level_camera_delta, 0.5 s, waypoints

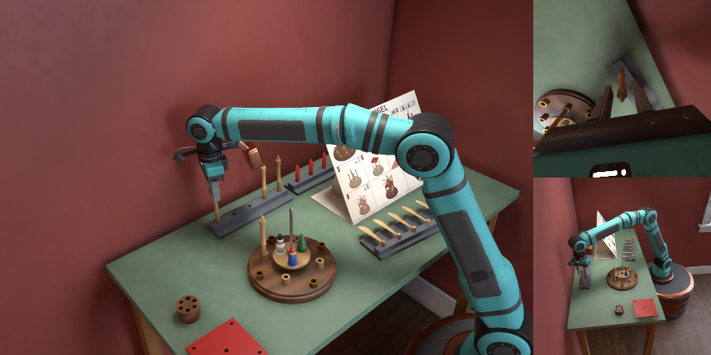R -180 824 1153, 0 100 0, -33 0 94, 33. Camera 961, -2 56 83, 100 4 0

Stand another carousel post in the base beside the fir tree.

R500500500500500500467
